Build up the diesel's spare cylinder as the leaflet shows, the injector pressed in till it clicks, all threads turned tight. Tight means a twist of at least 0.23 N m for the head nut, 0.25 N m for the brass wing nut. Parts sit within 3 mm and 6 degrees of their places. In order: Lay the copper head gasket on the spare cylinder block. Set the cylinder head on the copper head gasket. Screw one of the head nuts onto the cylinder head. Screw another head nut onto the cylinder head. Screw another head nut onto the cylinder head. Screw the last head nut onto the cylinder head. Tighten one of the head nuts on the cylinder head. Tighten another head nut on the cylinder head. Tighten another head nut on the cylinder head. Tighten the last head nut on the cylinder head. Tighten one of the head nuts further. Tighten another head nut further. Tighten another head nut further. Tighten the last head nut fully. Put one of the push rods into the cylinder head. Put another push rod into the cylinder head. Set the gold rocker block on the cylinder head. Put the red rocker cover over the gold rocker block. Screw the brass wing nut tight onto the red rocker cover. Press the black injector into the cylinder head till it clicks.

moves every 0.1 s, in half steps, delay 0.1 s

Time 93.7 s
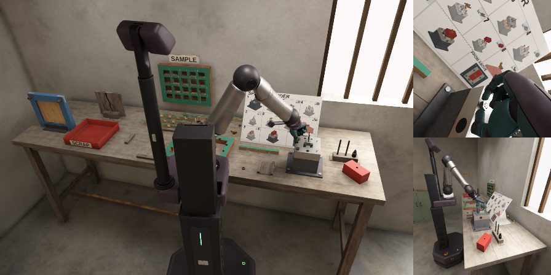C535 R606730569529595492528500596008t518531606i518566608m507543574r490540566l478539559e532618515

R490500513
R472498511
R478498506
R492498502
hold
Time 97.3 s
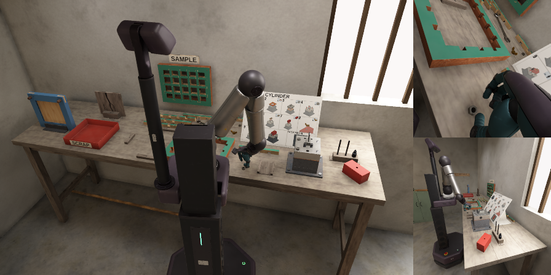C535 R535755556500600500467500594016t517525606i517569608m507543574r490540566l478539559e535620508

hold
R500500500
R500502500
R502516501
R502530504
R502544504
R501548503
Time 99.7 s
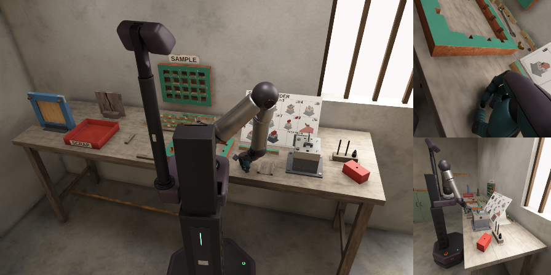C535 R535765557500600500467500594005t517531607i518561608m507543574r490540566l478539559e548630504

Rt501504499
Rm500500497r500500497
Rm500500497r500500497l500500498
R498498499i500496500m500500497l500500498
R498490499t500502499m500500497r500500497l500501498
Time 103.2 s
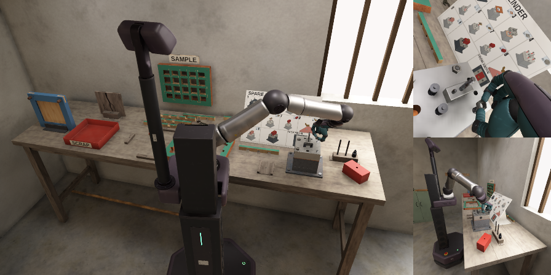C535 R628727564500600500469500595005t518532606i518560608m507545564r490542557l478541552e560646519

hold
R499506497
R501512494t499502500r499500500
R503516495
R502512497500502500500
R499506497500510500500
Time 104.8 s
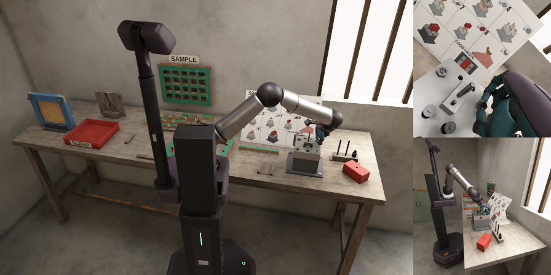C535 R629730563500600500516500599005t517532607i519560607m507545564r490542557l478541552e553636518

hold
Rt501502498
hold
hold
R496498500t500501499i500498499
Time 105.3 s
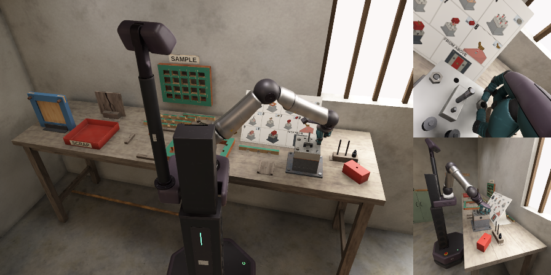C535 R629730563500600500529500596005t517533606i519560607m507545564r490542557l478541552e551634518

R492496502t499500500i500499500
R474496508t500497500i500502500
R462496510
R476498493
R510498471t500500501m500499503r500500502l500500502e505504496
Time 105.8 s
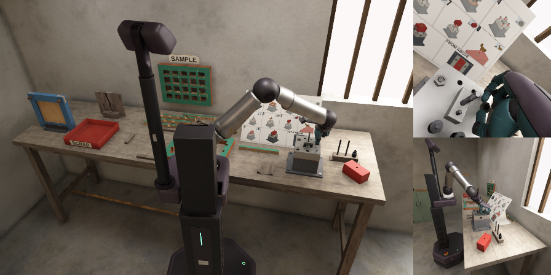C535 R626730564500600500529500596008t517530606i518562607m507545564r490542557l478541552e549632518

R546500474t500501500m500499506r500500503l501498503
R557500494i499501500m500499507r500500504l501498503
R540500515l501499503
R493500535r500500502
R452496530m499500502r500500502l500500502
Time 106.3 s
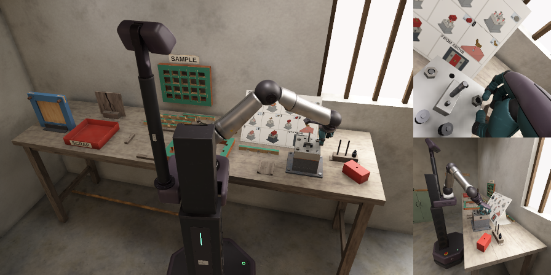C535 R632730562499600500529500596008t517531606i518564607m507543571r490542561l479539556e552636519

R440496504l500500502
R460498481t504501499r500500502
R502498466t504502499r500499501
R543500470t501500500m500501501r500499501
R557500494r500499501l500500501
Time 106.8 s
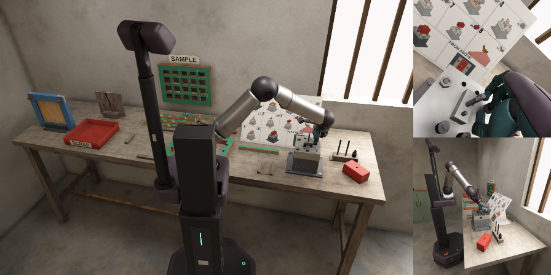C535 R626730563500600500529500596008t517531606i518564607m506543573r490542564l479539559e549631518

R535500516i500497500
R491500539r500499501
R452498530i500499500
R439496505m500500501
R460498481t504502499
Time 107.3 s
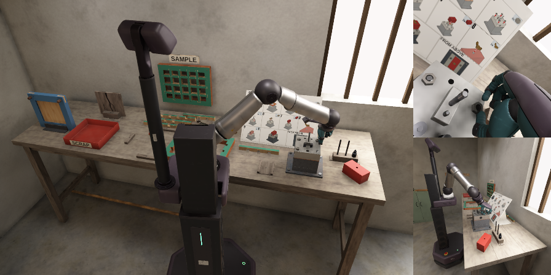C535 R630730565500600500529500596010t514529607i518564608m506544573r490540566l478539560e551634520

R500498465t503502499
R544500468
R557502494
R535500516
R491500539t499500500
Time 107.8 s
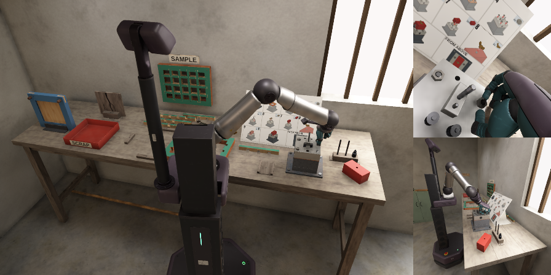C535 R631730561500600500529500596009t518531606i517565608m506544574r490540566l478539560e552634518

R452496530
R439496505
R460498481t504502499
R500498465t504503499
R543500470t501501500
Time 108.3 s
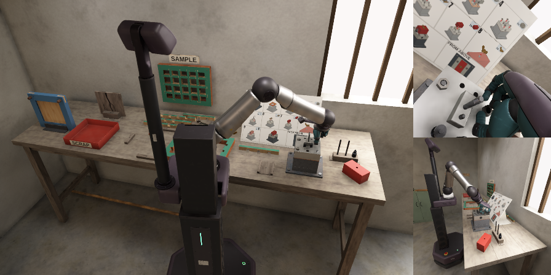C535 R625730564500600500529500596009t517530607i518564608m506544574r490540566l478539560e549631518

R557502494
R535500516
R492500537i500498499
R450498529
R439496505
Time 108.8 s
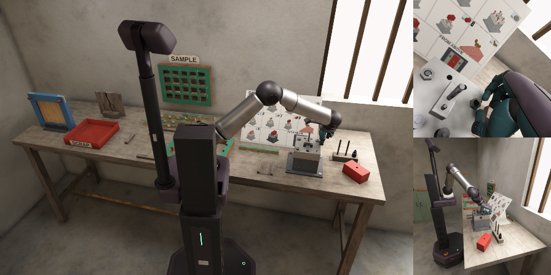C535 R632731564499600500529500596008t517531607i518564608m506544574r490540566l478539560e552636519

R460498481t504502499
R502498466t504502498
R543500470t501501499
R555502493
R535500516
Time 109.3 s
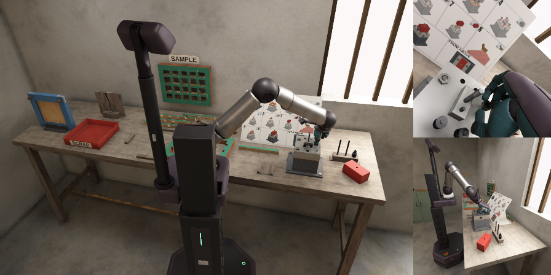C535 R627730562500600501528499596009t518531606i518566608m506544574r490540566l478539560e550633517

R492500537e496500526
R452496530t499499500
R439496505
R457500482t505501499
R499498467t504502499
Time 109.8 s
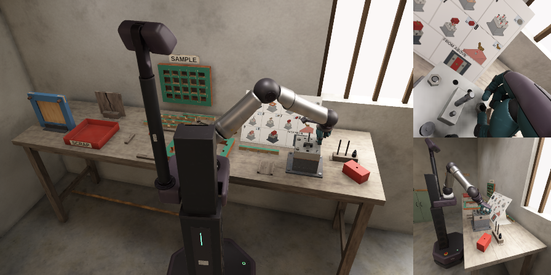C535 R628730564500600500529500596009t514529607i518564608m506544574r490540566l478539560e550633519

R543500470
R557500494
R535500516t499500500
R491500539
R452498530i500499500
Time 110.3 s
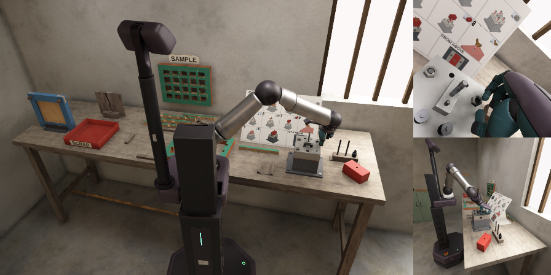C535 R632731562499600500529500596008t518531606i518564608m506544574r490540566l478539560e553636519

R439496505
R457500482t506501499
R499498467t505502499
R543500470
R557500494t500500501
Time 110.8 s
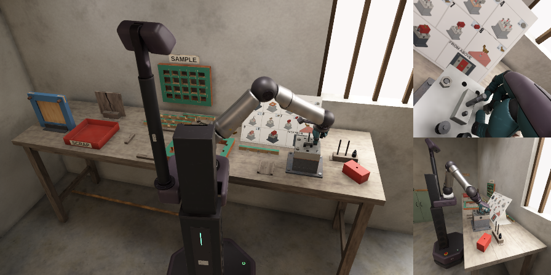C535 R626730563500600500529500596008t518530606i518564608m506544574r490540566l478539560e549632518

R535500516t499500500
R492500537
R452498530
R437496509
R443498501
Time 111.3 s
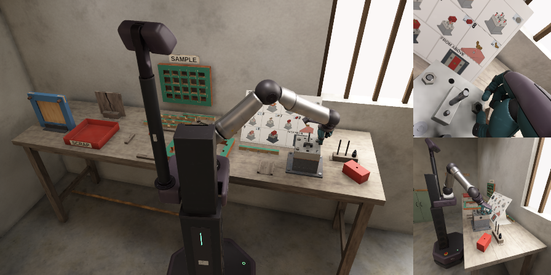C535 R630731565500600500529500596009t514529607i518564608m506544574r490540566l478539560e551634520

R467498501t504502499
Rt501501500
hold
hold
hold
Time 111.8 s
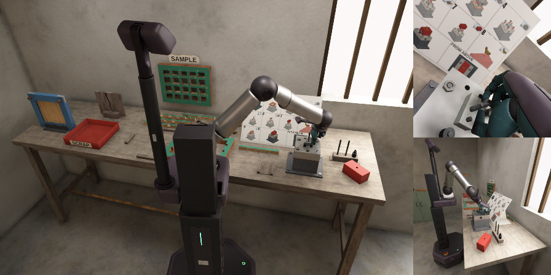C535 R623731565500600500529500596008t518531607i518564608m506544574r490540566l478539560e548631519

hold
R513496478
R531496463
R553496469
R557500494
R535500516
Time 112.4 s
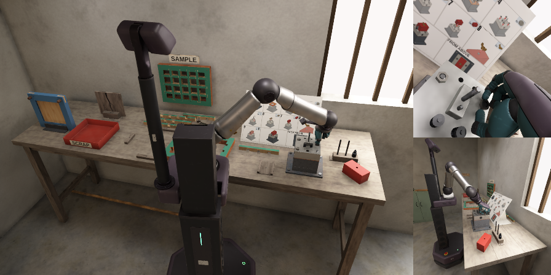C535 R629730562500600500529500596009t518531607i517566609m506544574r490540566l478539560e550633517

R491500539
R451496531
R439496505
R457500482
R502500466t504503498
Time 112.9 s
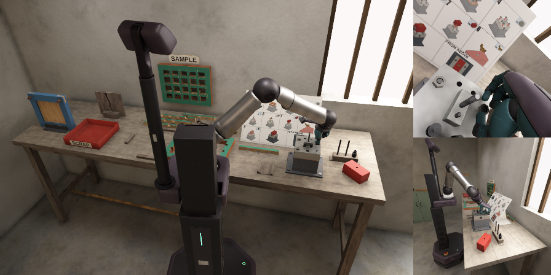C535 R626730565500600500529500596009t516530607i518564608m506544574r490540566l478539560e550633519

R543500470t501501499
R557500494
R535500516t499499500
R492500537
R452498530
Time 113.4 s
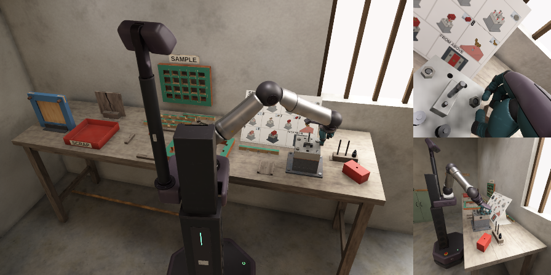C535 R632731563499600500529500596008t518531606i518564608m506544574r490540566l478539560e553636518

R439496505e464462502
R457498482t505502499
R500498465t504502499
R543500470t501501500
R557502494
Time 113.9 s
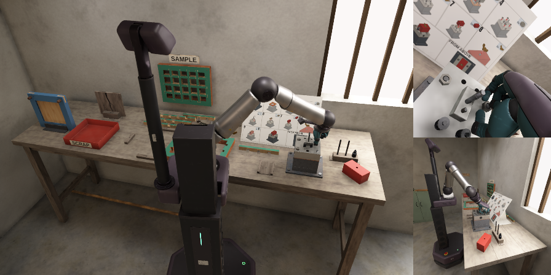C535 R626730562499600501529499596008t518531606i518565608m506544574r490540566l478539560e549632518

R536500517
R492500537
R452496530
R437496504
R457498482
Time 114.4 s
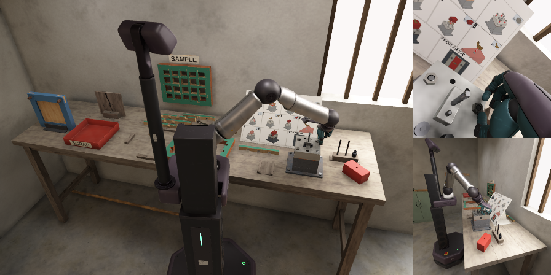C535 R629731564500600500529500596010t513529608i518564608m506544574r490540566l478539560e551634520

R500498465t504502498
R543500470t501501499
R557502494
R535502516t499500500
R492500537
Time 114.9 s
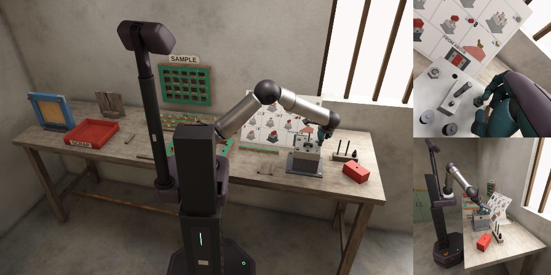C535 R632731562500600500529500596008t518531606i518564608m506544574r490540566l478539560e552635518

R452498530
R439496505
R459498483t505502499
R500498465t504503499
R543500470t501501500
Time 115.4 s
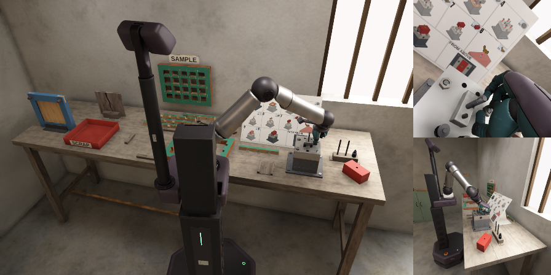C535 R625730564500600500529500596008t517530606i518564608m506544574r490540566l478539560e549632519

R555500493
R536500514
R492500537
R452498530
R438496507
